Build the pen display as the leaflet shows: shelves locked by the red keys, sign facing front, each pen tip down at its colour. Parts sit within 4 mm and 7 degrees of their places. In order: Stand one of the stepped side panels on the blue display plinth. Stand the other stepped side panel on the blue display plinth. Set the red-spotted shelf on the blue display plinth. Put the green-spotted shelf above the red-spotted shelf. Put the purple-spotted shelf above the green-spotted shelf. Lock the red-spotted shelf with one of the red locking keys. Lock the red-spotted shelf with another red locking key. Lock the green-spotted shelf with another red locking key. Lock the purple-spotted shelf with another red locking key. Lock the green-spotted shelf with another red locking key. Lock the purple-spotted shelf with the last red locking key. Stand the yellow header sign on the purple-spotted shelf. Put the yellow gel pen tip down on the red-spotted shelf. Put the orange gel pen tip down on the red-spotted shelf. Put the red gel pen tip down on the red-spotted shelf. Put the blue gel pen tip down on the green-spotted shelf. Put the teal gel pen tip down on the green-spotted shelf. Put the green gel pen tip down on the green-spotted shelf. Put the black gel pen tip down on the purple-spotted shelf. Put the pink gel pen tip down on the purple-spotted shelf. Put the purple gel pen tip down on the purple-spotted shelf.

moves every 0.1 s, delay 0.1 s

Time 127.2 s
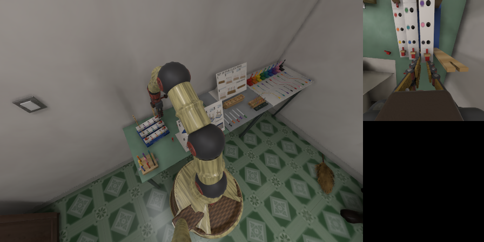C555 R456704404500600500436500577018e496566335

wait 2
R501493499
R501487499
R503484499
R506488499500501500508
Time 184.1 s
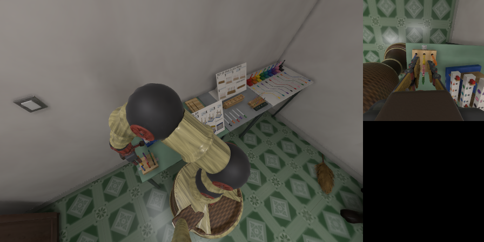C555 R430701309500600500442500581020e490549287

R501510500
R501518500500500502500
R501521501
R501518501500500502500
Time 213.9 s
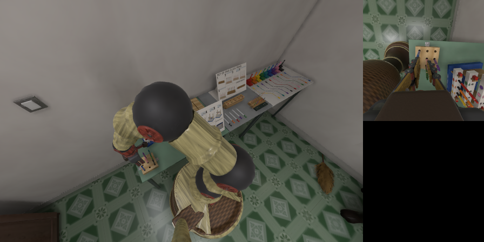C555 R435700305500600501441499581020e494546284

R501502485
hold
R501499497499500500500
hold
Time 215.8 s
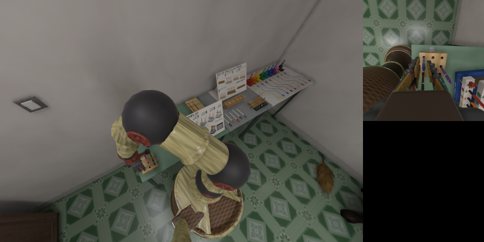C555 R435712301497600499442499581020e487552286

hold
hold
hold
hold
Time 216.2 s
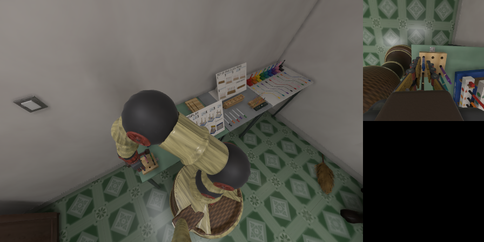C555 R435712301497600499442499581010e487552286

hold
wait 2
R501492500
R501483500
R500469502
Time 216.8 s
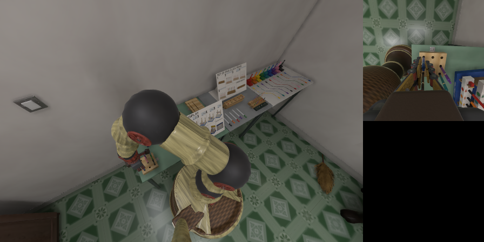C555 R435709301497600499442500581010e490550285

R498459505
R490457516
R482461528
R475466537
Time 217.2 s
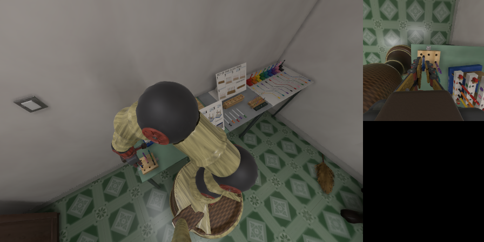C555 R431694307497600499442499581010e496544285

R473468541501499499500
R473469541
R474469541501499500500
R477470543
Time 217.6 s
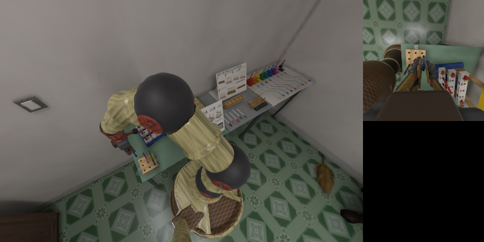C555 R420682323498600499441500581010e494544290

R481472547
R491479551501499500500
R502486554
R516495553501499500500
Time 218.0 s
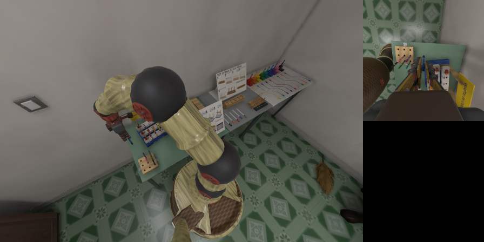C555 R415673343498600499440500580010e491546297

R526502551501499500500
R534509547501499499500
R537512544501499499500
R538514542
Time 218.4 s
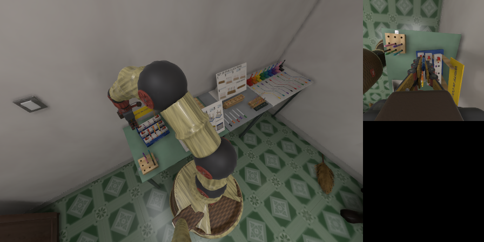C555 R426676362499600499439500579010e493548306

R538514542501499500500
R537513542502499499500
R536513540502499499500
R531511534501499499500
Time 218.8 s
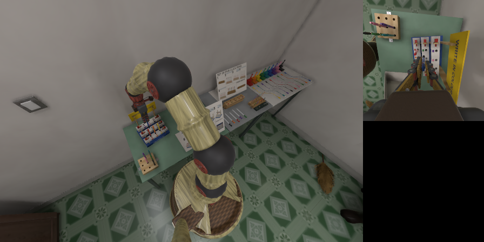C555 R440682379499600499438500578010e496551314

R526509527
R518505518
R511503511
R505500505
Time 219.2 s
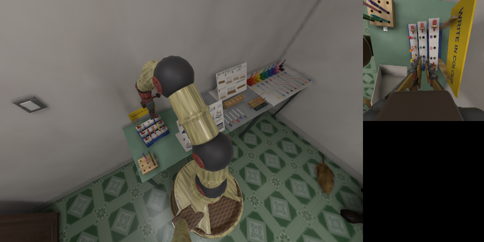C555 R447685387500600499437500578010e497553319

hold
hold
R501498499501499500500
hold
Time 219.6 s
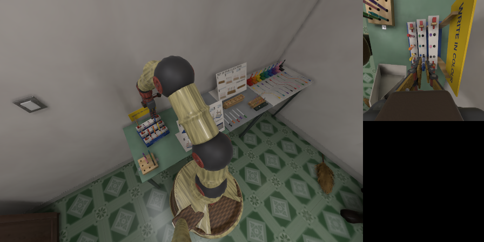C555 R447685388500600500437500578010e497553319

hold
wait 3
R502499500
R501500500500500499500
R501502500
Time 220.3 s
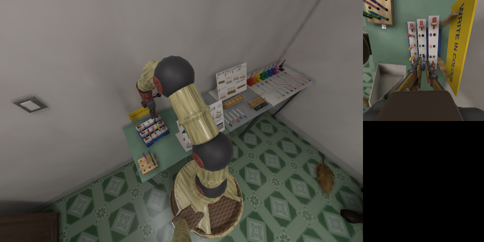C555 R448685388500600500437500577010e497553320

R500503500499500499500
R501505500499501499500
R501505500
R502505499
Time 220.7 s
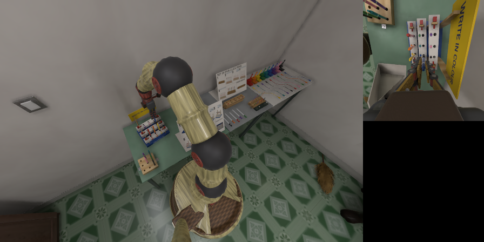C555 R447687388502600499437502578010e496555321

R502504499
R502504499
R501504500
R501504500
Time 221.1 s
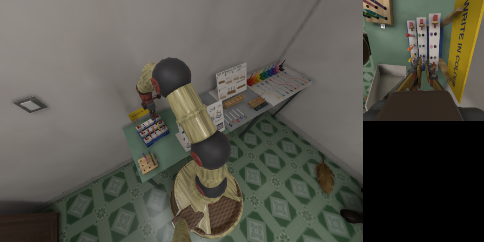C555 R447690388502600499437502578010e495556322

R502504500
R502504499
R502503499
hold
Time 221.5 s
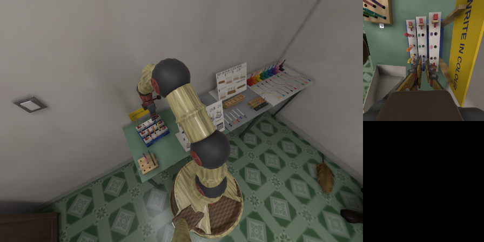C555 R447692388502600499437502578010e495557322

R501500500
hold
hold
hold
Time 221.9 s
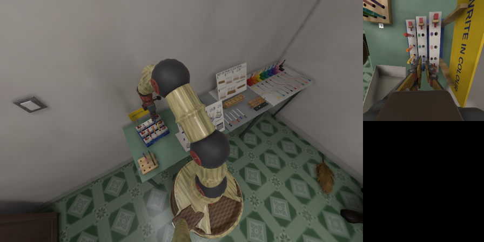C555 R447693388502600499437502578010e494557323

R502498499500500500510
hold
hold
hold
hold
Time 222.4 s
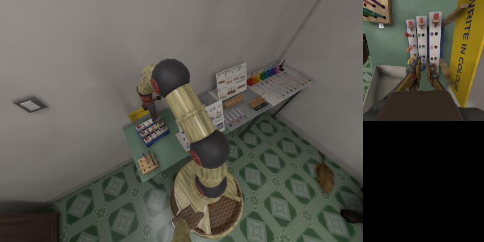C555 R447693388502600499437502578020e495557323

hold
hold
hold
hold
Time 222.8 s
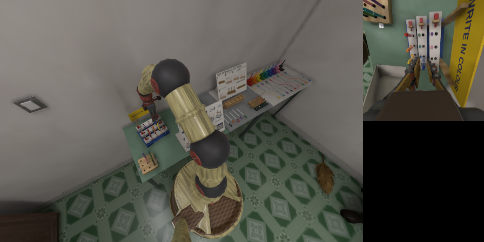C555 R447693388502600499437502578020e495557323

hold
R501491500
R501482500
R501470498
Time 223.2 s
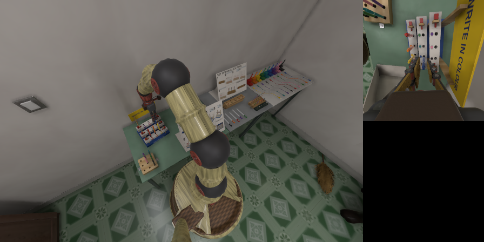C555 R447690388502600499437502578020e495556321

R502466494
R500473486
R499489474
R497506460500501500500
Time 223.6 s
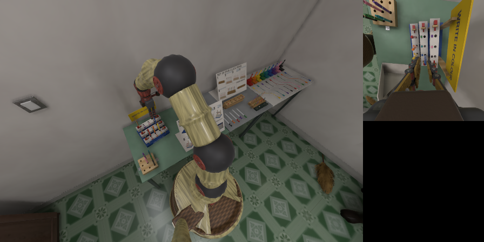C555 R447681383502600500437501578020e498550315

R496515450
R496519444500502501500
R496520443
R496520443499502501500
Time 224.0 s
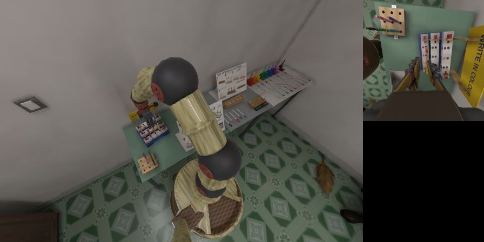C555 R445688362501600501439500579020e499548306

R496521443
R496520444499502501500
R496519446
R497516453
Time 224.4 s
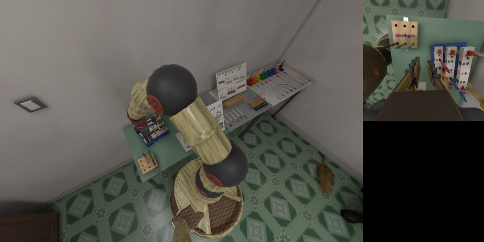C555 R443697340501600501441500581020e497547298

R497513461499501501500
R499509473
R500505484
R500501493
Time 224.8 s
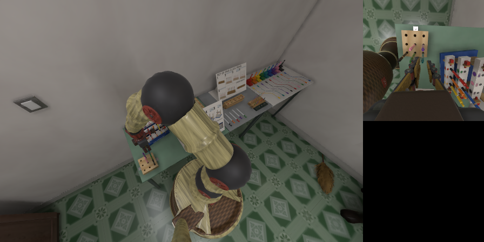C555 R442701328500600500442500581020e495548295

hold
hold
R502498500
hold
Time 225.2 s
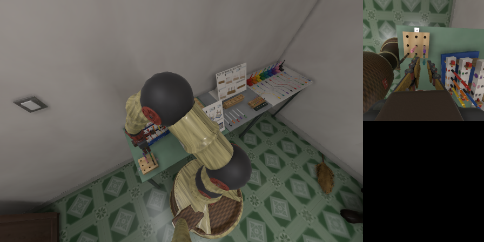C555 R442701328500600500442500581020e495548295

hold
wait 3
R501504500500500501500
R501510500
R502518501500500502500
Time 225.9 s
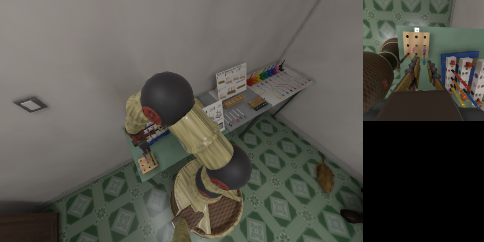C555 R442703328500600500442500581020e494549296

R501521501
R502518501500500502500
R501511500
R502504500
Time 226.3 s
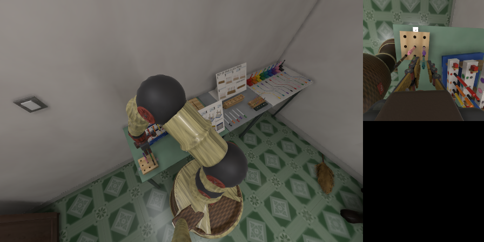C555 R442710328498600499442499581020e491553298

R501500499500500501500
R501498500
R501498500500500500489
hold
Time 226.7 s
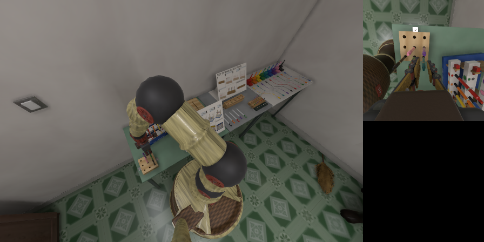C555 R442711328497600499442499581020e490553299

hold
hold
hold
hold
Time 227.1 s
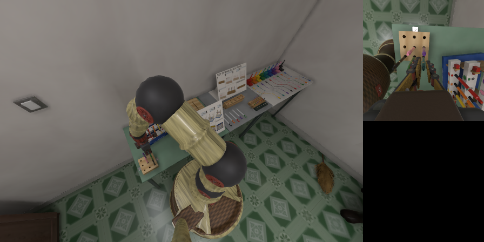C555 R442711328497600499442499581010e490553299

hold
hold
R501492500
R501482499
R502466499
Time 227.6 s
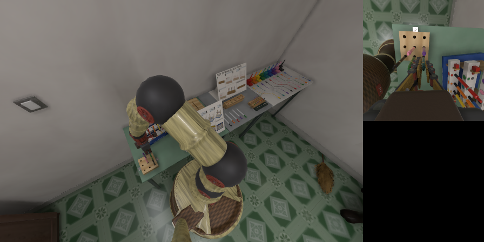C555 R442708328497600499442499581010e492551297

R502454500
R500450504
R496454509
R489463523
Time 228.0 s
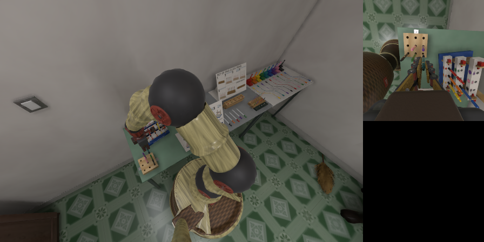C555 R441691330497600500442498581010e502544292

R482470537499499499500
R477475546500498499500
R476475548500498499500
R478475545501498499500
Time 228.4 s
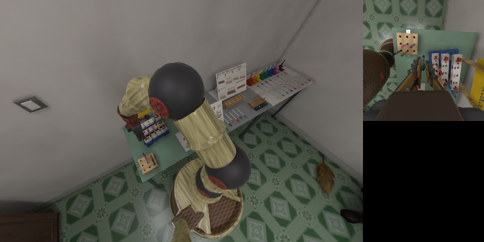C555 R432680346498600499440500580010e499544297

R483479543
R493490540501499500500
R506501540501499500500
R518512541
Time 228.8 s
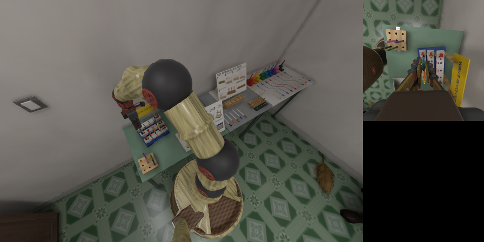C555 R429676363499600499439500579010e494547305

R525518542501499500500
R525519538501499500500
R520516531
R514510520501499499500
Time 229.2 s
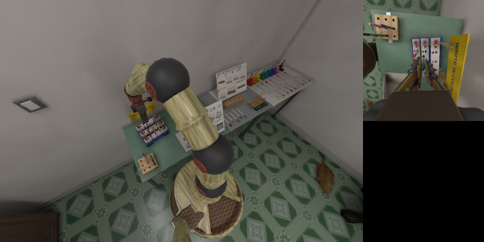C555 R437683377499600499438500578010e494552314

R510505512501499499500
R505501505
hold
R502499500501500500500
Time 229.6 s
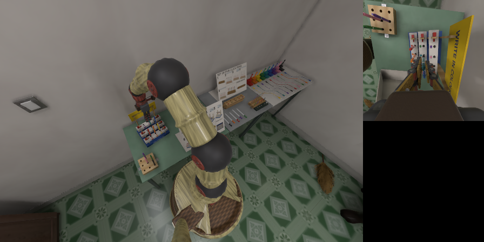C555 R439685381500600499437500578010e494553316

R501498500
hold
hold
hold
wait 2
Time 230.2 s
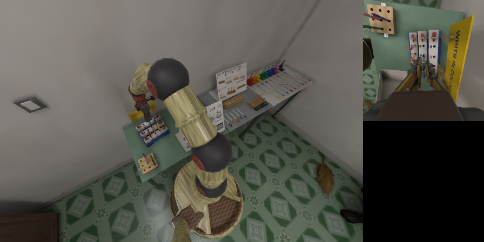C555 R439685381500600500437500578010e494553316

hold
R501500500
R501501501
R501503501500500499500
R501503501
R501504500
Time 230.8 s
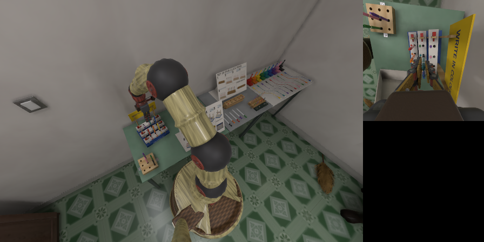C555 R439687381501600500437501578010e493554317

R502504499
R502504499
R502504499
R501504500
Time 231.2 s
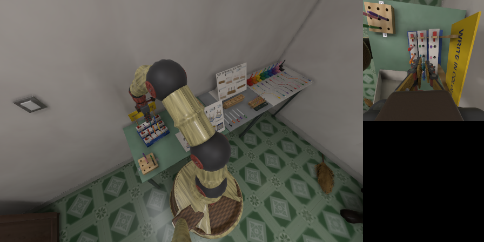C555 R439689381501600500437501578010e492555318

R501504500
R501503500
R502503500
R502503500
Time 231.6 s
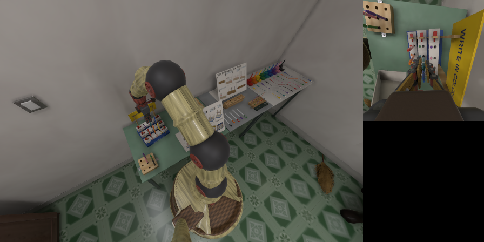C555 R439691381501600500437501578010e492556319

R502504499
hold
R502501499
hold
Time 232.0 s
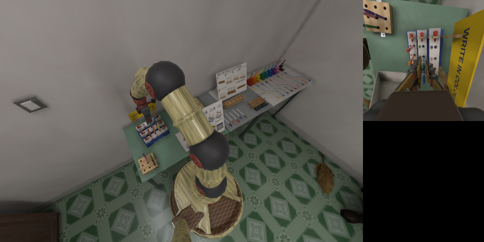C555 R439692381501600500437500578010e491556319

hold
hold
R501499500500500500510
hold
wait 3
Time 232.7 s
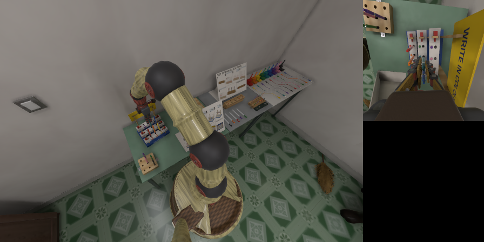C555 R439693381501600500437501578014e491556319

hold
hold
hold
hold
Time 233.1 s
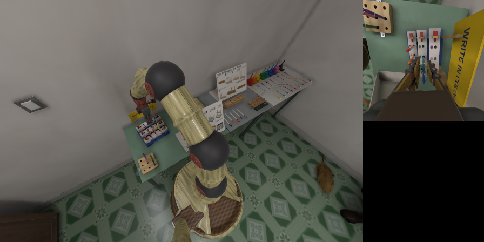C555 R439693381501600500437501578020e491556319

hold
R502492500
R502484499
R501472499
R501467498
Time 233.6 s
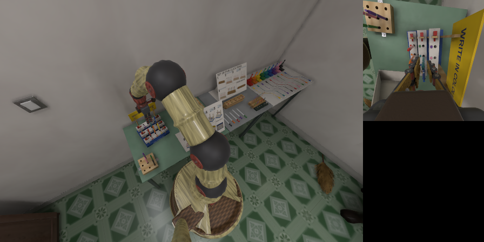C555 R439688381501600500437500578020e493554317

R502471493
R504482484
R505498471500501500500
R506509460
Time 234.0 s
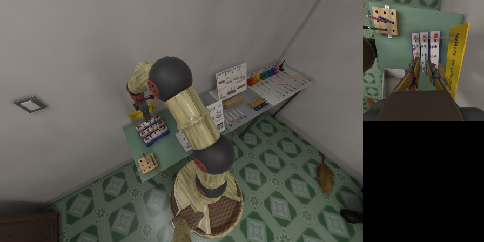C555 R439680375501600501437500578020e496549311

R508516451499502500500
R508517448
R508518447499502500500
R508519447
